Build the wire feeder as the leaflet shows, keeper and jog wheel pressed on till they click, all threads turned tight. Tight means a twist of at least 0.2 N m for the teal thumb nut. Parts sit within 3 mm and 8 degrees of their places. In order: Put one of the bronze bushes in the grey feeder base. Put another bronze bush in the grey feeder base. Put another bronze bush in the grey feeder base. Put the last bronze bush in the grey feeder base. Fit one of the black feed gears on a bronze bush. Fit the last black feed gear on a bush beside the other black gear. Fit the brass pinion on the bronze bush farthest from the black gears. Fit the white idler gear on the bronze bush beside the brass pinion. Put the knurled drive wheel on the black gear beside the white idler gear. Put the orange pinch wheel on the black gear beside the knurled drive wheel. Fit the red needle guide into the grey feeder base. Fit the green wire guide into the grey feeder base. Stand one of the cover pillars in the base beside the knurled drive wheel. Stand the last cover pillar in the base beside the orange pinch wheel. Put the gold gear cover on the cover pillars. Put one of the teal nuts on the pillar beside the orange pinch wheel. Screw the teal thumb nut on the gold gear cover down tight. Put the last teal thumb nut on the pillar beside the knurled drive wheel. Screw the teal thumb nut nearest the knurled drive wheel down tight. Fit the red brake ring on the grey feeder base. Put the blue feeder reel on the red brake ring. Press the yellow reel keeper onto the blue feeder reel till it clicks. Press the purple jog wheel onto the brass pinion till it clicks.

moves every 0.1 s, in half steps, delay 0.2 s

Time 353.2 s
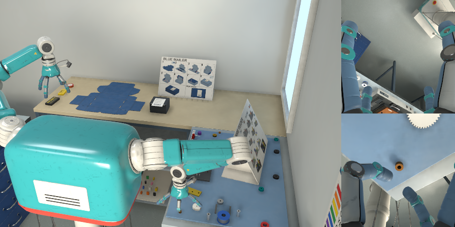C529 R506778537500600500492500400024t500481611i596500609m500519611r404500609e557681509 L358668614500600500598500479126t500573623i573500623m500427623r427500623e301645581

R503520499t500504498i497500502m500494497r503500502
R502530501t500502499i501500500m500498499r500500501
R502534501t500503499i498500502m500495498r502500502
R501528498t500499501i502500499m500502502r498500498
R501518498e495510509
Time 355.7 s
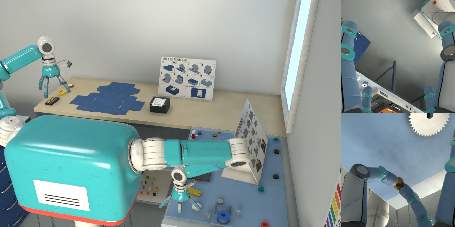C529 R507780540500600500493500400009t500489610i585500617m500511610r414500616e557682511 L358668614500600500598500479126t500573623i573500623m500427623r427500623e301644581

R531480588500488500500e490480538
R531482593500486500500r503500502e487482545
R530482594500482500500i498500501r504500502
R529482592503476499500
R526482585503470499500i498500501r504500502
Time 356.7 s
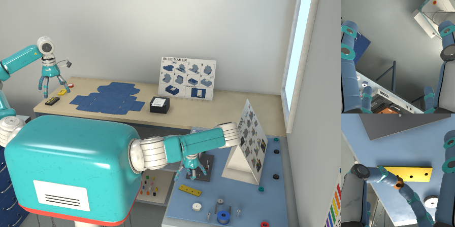C529 R521770584500600500536500407009t500489610i579500621m500511611r424500621e549677530 L358669614500600500598500479126t500573623i573500623m500427623r427500623e301645581

R525484578502474501500
R528486582
R526494569501504498500
R520498550501514498500
R515498531501516498500
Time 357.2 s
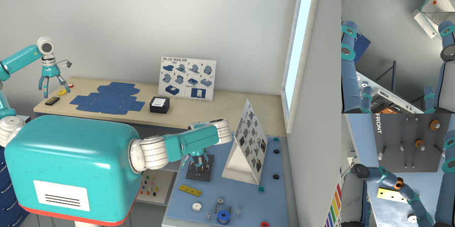C529 R527767604500600500550500414009t500489610i579500621m500511611r424500621e542680540 L358669614500600500598500479126t500573623i573500623m500427623r427500623e301645581

R509498516501512498500
hold
hold
hold
hold
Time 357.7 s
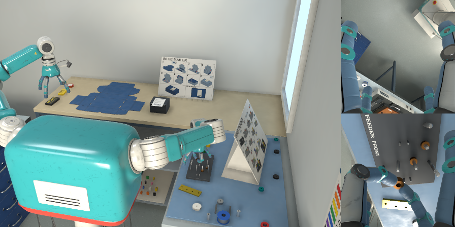C529 R530767609500600500543500410009t500489610i579500621m500511611r424500621e539682544 L358669614500600500598500479126t500573623i573500623m500427623r427500623e301645581

Ri504500497r493500496
Ri506500496
Ri507500496r493500496
Ri507500496r493500496
Ri507500496r493500496
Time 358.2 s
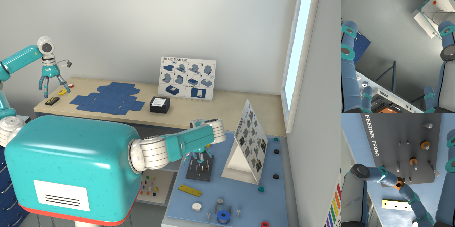C529 R530767609500600500543500410009t500489610i584500618m500511611r418500618e539682543 L358669614500600500598500479126t500573623i573500623m500427623r427500623e301645581

Rr493500496
Rr494500495
Ri502500498r494500495
hold
hold
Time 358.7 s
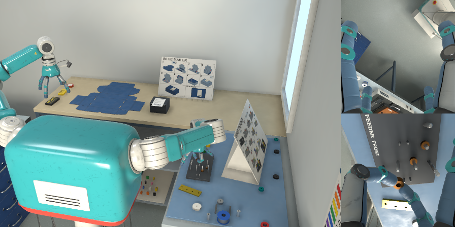C529 R530767609500600500543500410009t500489610i591500613m500511611r409500612e539682543 L358669614500600500598500479126t500573623i573500623m500427623r427500623e301645581

R499506497
R499514497
R499520497
R498522499
R498518499
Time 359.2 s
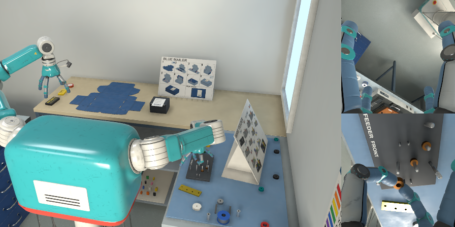C529 R530770608500600500543500410009t500489610i592500612m500511611r406500610e538684544 L358669614500600500598500479126t500573623i573500623m500427623r427500623e301645581

R499512497
R499508497
R499508497
R501508498
R501510498
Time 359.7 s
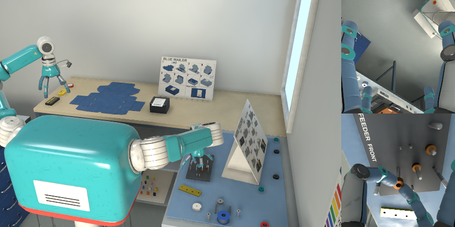C529 R529775608500600500543500410009t500489610i592500612m500511611r406500610e536687544 L358669614500600500598500479126t500573623i573500623m500427623r427500623e301645581

R498514499
R498520499
R500524500
R501526498
R499518497
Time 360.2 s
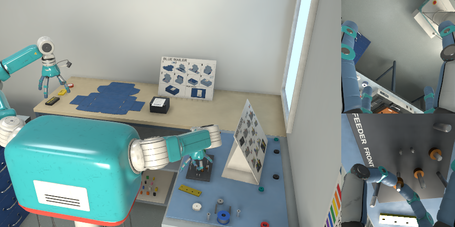C529 R529780608500600500543500410009t500489610i592500612m500511611r406500610e534691545 L358669614500600500598500479126t500573623i573500623m500427623r427500623e301645581

R501508498
R500504500
R498502499
hold
hold
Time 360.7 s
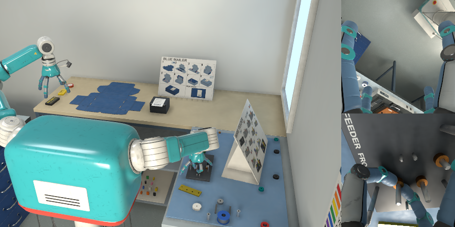C529 R529784608500600500543500410009t500489610i592500612m500511611r406500610e533693546 L358669614500600500598500479126t500573623i573500623m500427623r427500623e301645581

Rt500503498i502500498m500495497r498500499
Rt500500501i499500500m500499500r499500500
Rt500498500i499500500m500501500r501500500
Rt500497500i500500501m500503500
Rt500496500m500504500
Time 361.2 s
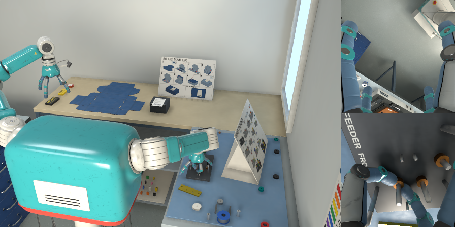C529 R529784608500600500543500410011t500488611i592500612m500512611r405500609e533693546 L358669614500600500598500479126t500573623i573500623m500427623r427500623e301645581

Rt500497500
R501498498t500499500m500503500r499500500
Ri501500499
Ri500500499m500502500
Rm500501500
R499490497i499500500
R499478497i501500499
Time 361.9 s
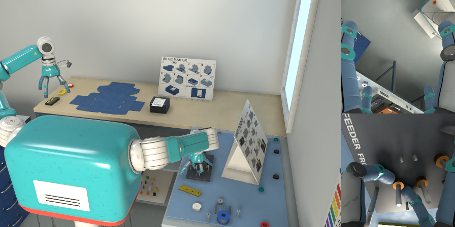C529 R529784608500600500543500410018t500485610i592500612m500516611r406500610e533693546 L358669614500600500598500479126t500573623i573500623m500427623r427500623e301645581

R501460498
R500440500t500499500i506500495r499500499e519454495
R498420499
R499406497r498500499
R501398498499500502500
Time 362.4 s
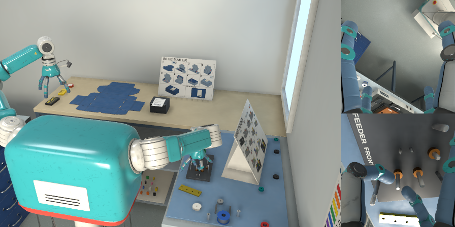C529 R529774608501600500543500410019t500484611i591500613m500516611r405500610e537684544 L358668614500600500598500479126t500573623i573500623m500427623r427500623e301645581

R500396500i503500497
R503396499500498500500i503500497
R507396499500496500500
R513398498499492502500i502500498
R522400498500488500500
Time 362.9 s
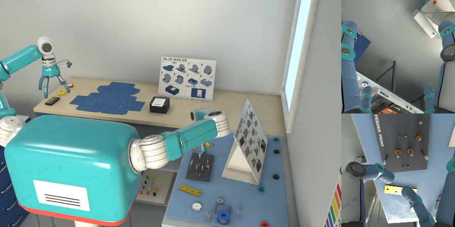C529 R530746608500600501544500410019t500484611i594500611m500516611r404500608e543668540 L358669614500600500598500479126t500573623i573500623m500427623r427500623e301645581

R529402498498486499500
R535404494498486499500i502500498
R535412487500494500500
R529430477500510500500i502500498
R520448477500518500500i502500498
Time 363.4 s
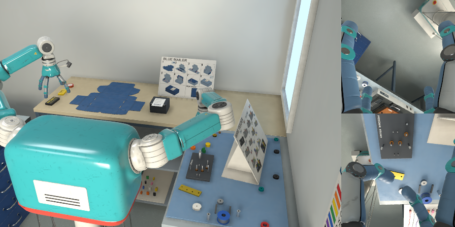C529 R537720608500600500553500415019t500484611i592500612m500516611r404500609e546657535 L358669614500600500598500479126t500573623i573500623m500427623r427500623e301645581

R514460483500516500500i504500496
R508474490500510500500
R504488497500506500500
R501496498
hold
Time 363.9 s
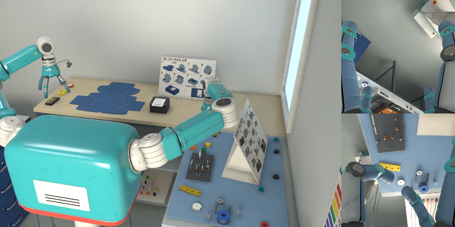C529 R542709603500600500543500410019t500484611i592500612m500516611r404500609e547653531 L358669614500600500598500479126t500573623i573500623m500427623r427500623e301645581

hold
hold
R502498496
L501498498 B505500501
B513500501
